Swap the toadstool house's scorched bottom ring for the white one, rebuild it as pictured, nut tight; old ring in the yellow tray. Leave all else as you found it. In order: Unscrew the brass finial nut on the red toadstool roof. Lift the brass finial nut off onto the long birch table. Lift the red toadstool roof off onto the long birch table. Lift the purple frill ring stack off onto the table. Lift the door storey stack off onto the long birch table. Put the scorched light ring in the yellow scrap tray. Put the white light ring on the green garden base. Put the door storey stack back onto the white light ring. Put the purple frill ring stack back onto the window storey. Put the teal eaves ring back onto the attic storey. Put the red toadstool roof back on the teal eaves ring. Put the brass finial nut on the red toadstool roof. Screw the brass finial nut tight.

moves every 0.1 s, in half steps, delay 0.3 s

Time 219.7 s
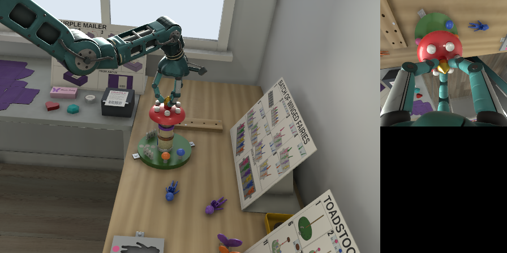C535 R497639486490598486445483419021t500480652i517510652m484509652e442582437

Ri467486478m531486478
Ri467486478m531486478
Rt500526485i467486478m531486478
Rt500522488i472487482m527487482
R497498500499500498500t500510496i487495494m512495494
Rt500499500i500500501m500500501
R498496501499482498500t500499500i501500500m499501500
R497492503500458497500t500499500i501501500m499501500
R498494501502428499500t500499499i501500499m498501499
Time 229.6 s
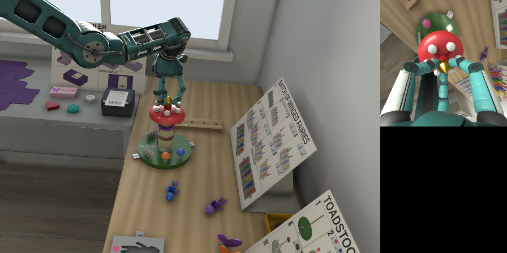C535 R496640486508599485546483413021t500482652i518510653m485509652e448577439

Rt501524487i466479474m531485477
R500498500499502498500t500514493i480487488m519491489
Rt500501499i498499499m502499499
Rt500499500i501500500m499500500
R499500498500498500500t500499500i501501500m499500500
R500500500t500499500i501501500m499501500
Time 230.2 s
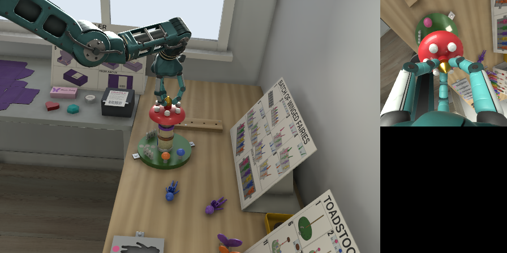C535 R496639486508599485548483414023t500481652i519511653m484509652e448577439

R500500500500502500500t500498500i501501500m498501500
R500492500t500492500i506503499m492504500
R500478500t500486500i510506499m488507500
R499462498
R495450494497502500500t500494500i505503500
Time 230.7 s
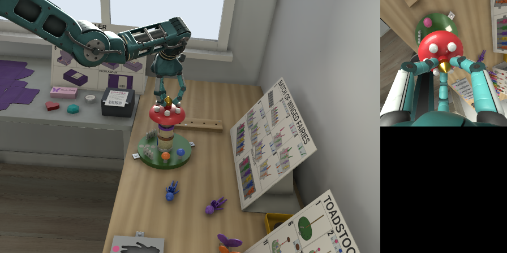C535 R496639486508599485548483414029t500478652i521512653m481511652e448577439

R487446487497512500500
R479448481500526500500
R471452474500534500500
R466450468498538501500
R466452471498536501500
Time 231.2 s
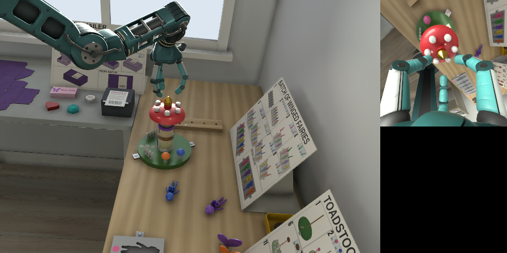C535 R494626484508598484539482410053t500465652i530517653m470517652e445580437

R471458474498532501500
R479470481498524501500
R490486490
hold
R500500500500500500500
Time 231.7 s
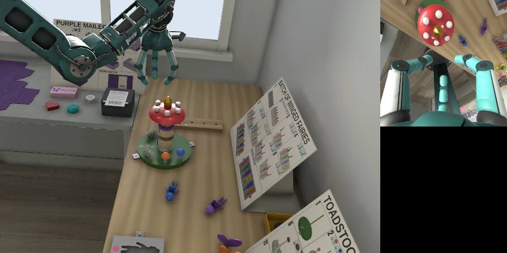C535 R486615477502598483512482402053t500465652i530517653m470517652e441585434

hold
hold
hold
hold
hold
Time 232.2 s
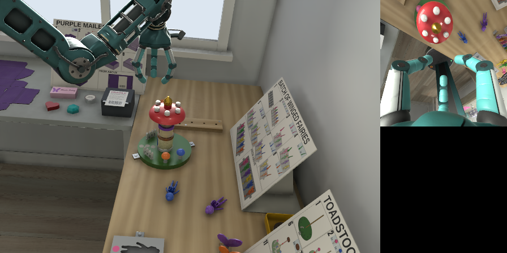C535 R485614476502598482509482402053t500465652i530517653m470517652e440586433

hold
hold
hold
